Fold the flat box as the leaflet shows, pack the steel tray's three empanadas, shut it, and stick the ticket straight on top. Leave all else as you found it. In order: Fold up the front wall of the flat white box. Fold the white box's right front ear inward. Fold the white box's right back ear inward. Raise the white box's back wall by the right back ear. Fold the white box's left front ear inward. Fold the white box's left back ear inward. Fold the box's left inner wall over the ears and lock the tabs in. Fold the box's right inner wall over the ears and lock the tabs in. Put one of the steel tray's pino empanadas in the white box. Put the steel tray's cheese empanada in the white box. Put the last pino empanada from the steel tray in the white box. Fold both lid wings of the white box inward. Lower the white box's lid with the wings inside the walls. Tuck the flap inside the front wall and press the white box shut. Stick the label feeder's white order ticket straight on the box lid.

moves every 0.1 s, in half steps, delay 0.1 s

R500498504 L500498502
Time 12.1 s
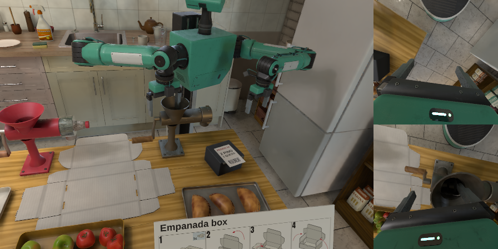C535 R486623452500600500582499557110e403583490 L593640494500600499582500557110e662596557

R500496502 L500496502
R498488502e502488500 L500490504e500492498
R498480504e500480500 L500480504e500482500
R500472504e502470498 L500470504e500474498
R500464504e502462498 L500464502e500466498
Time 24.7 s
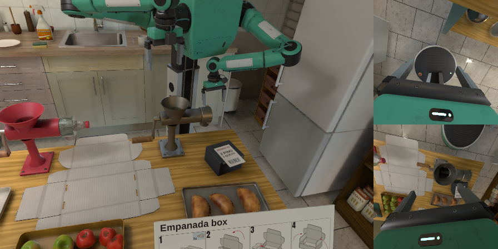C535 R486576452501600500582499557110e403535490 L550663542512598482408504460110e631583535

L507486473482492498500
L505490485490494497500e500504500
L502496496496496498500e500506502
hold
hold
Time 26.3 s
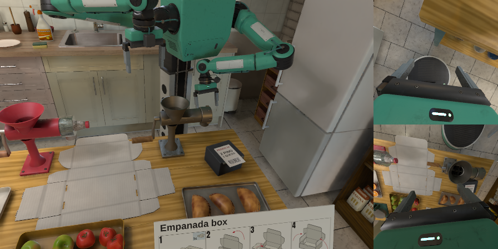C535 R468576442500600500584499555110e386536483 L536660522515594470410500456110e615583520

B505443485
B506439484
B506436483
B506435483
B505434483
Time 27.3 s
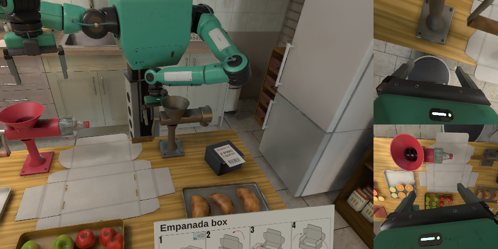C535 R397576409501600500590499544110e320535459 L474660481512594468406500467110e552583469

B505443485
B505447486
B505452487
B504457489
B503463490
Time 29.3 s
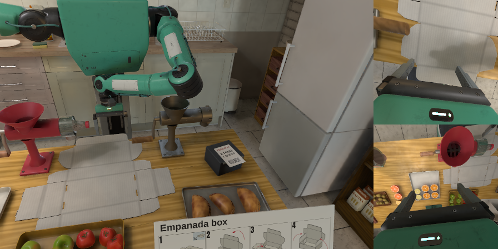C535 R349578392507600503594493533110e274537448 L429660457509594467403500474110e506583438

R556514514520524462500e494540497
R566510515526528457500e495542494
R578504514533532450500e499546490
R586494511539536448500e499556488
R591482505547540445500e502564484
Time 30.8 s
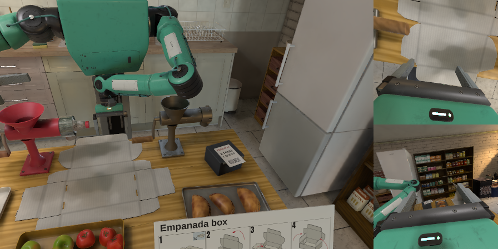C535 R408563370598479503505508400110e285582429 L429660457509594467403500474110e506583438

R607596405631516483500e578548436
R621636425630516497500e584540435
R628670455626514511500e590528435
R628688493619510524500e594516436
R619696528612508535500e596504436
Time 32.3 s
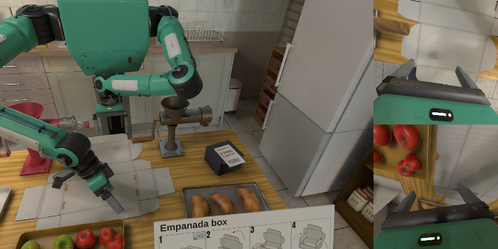C535 R455655367540592497454523586110e347573388 L429660457509594467403500474110e505583438

R458492502512520539500e541456492
R460488500509518533500e538456494
R464486500509516529500e534460495
R472484499506514523500e528468497
R478486500504510518500e522480498
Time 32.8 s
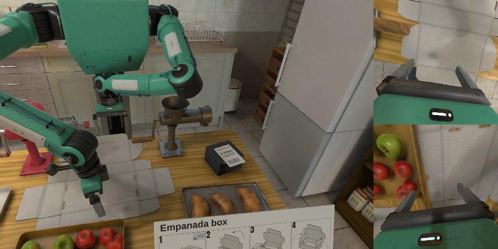C535 R443653367508600505467498595110e358560386 L429660457509594467403500474110e505583438

R486486499501506512500e516484498
R490494503501504508500e510498499
Re506502499
hold
hold
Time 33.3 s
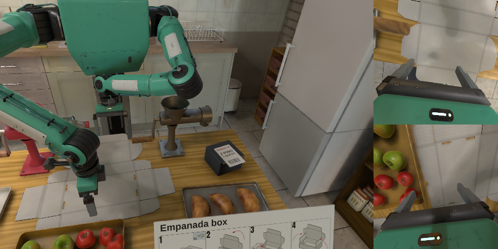C535 R440651366498600507474493596110e360556386 L429660457509594467403500474110e505583438

hold
hold
hold
R503496506
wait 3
R496514496498500500460 L480506502500500500460
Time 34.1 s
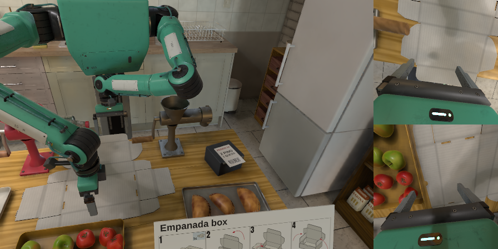C535 R440651367498600507474493596110e360556386 L429660457509594467403500474110e505583438

R491534491496500498460 L460514504500498500460
R487548487496498498460 L452524503498498500460e447512491
R487550487496498498460 L458534502498498500460e449510493
R489552491496500498460 L474542503500500500460e470516499
R496550496496500498460 L492546505500500500461
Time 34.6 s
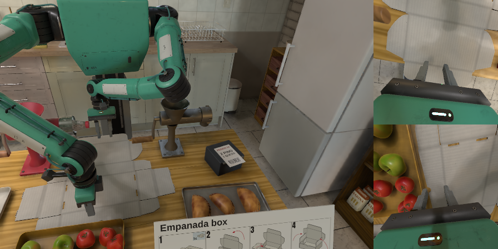C535 R437662364499600504473496596032e360562386 L419666457510594467404500473028e495586437

R500544500498500500476e514524503 L502536504
R502538504 L502524502
R500528502 L500516502
R500518504 L500514502
R500512502
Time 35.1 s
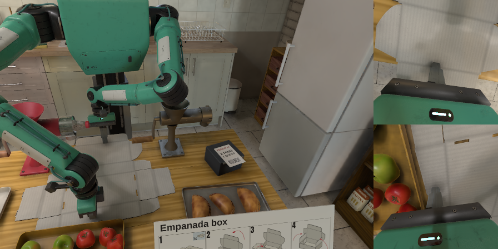C535 R437672363499600503473497596000e363568386 L419673457510594467404500473000e493591439

R500510502 L500512502
R500508500
hold
hold
R500506500 L500500504
R500504500 L499490506
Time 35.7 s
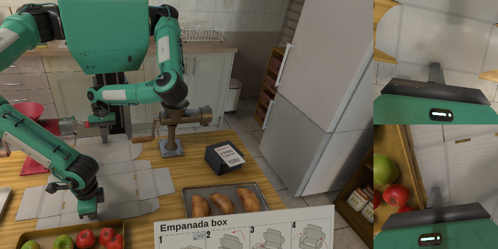C535 R437673363499600503473497596000e363569386 L419673457510594466404501473000e493591439

L498488518
R498504504 L499490528
R498504516 L500494538e501530510
R497504532 L498498542e508546517
R497504549 L498500540e504540516
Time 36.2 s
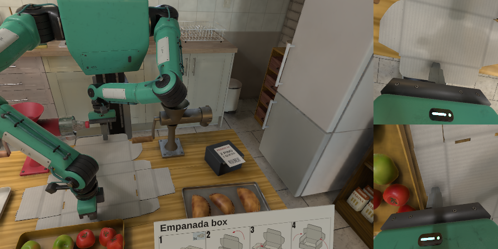C535 R437673363500600503473497596000e362569386 L419672462509594467404500473000e492593439

R497504555e500496500 L500498538e495522509
R497504551e502496500 L500498524
R496504543
R499504528 L500500502
R500500516
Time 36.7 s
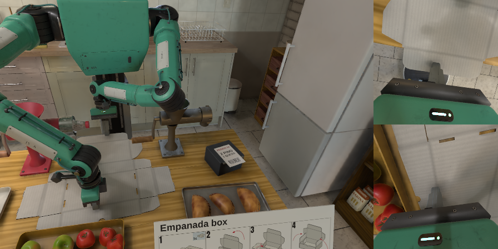C535 R436673373500600502473498596000e361567386 L418672469510594467404500473000e491599442

R499484510
R501466506504500502510
R502460500510500503508
R502470498517500504513
R500474496523500508500
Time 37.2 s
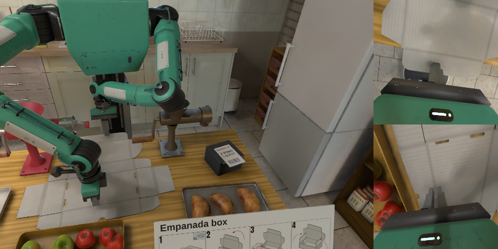C535 R436668375498600506473494596006e360564386 L418672469510594467404500473000e491600442

R502470498529500509513
R504468498533500509500
R504466496533500511509e536514500
R502466496533500511500e538510502
R504466496533500511509
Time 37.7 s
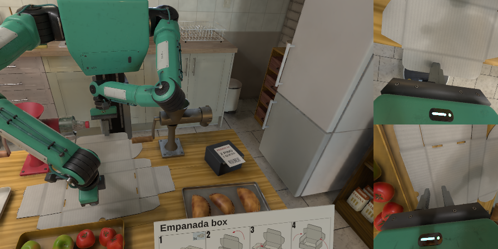C535 R436661373491594532474467591032e364567386 L418672469510594467404500473000e491600442

R504466496531500509500
R502468498529500509503
R502472498523500508500
R502480500517500504500
R500490502508500503500
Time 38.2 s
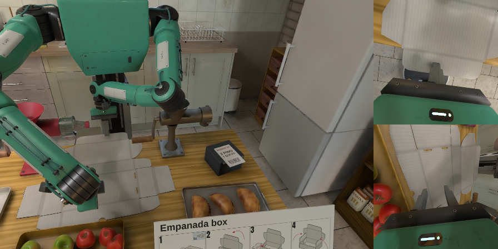C535 R437653372484581556478442578044e373571387 L418672469510594467404500473000e491600442

R500496504
R502498504500500500500
hold
hold
Le493476487
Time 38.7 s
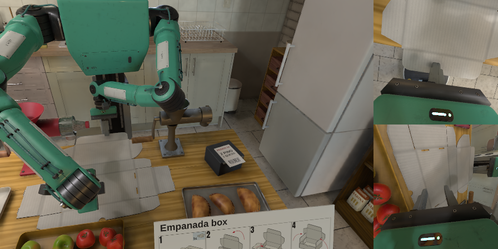C535 R437651372484579559478438576044e375572387 L418672469510594467404500473000e491600442

Le479454476
Le476450476
hold
L502498502
hold
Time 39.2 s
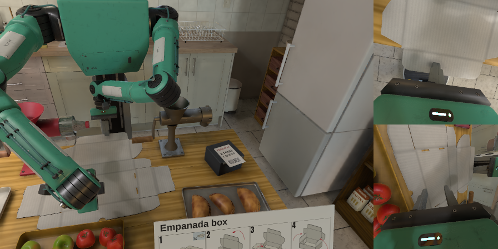C535 R437651372484579559478439576044e375572387 L418672469510594467404500473000e486592438

hold
hold
R500498502498500500504
R508502503492500499500
R519508504483500496506
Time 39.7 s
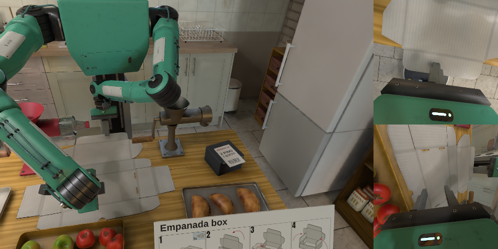C535 R437652372484579559478439576048e375572387 L419672469510594467404500473000e486592438

R529512505475500492500e500484498
R536514502469500491507e502478498
R540516502467500491500e504480498 Le502494498
R541516504465500489506e508482497
R540514502465500489500
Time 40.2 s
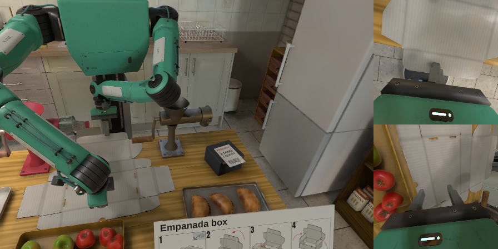C535 R445655372489591540475459588061e374567387 L419672469510594467404500473000e486592438

R538514502467500489503
R533520505471500491500
R524528504477500492500
R512542503483500496500
R504550502486500497500e513520505
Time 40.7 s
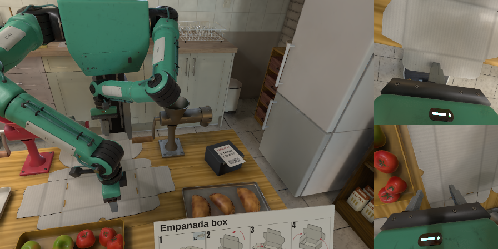C535 R453661372497599513473486595070e376564386 L419672469510594467404500473000e486592438

R500546500490500497500e510522503
R500536502e508522503
R500526504498500498500e508518503
R500516502e508510503
Re506512501
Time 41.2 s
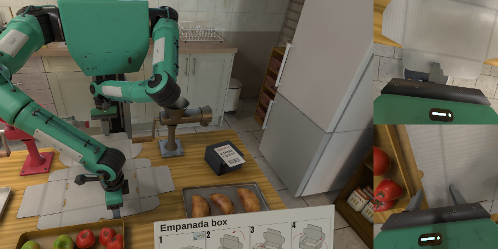C535 R454672372499600506473494596070e378568387 L419672469510594467404500473000e486591438

R499502506
R497500514
R495500527
R494500537
R492498541
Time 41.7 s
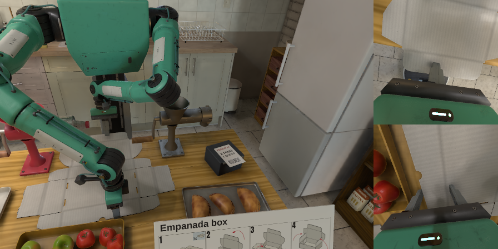C535 R453673374499600505473495596070e377569387 L419672468510594467404500473000e486591438

R492498537
R493498531
R496498521
R499496508
R500480500e506488499
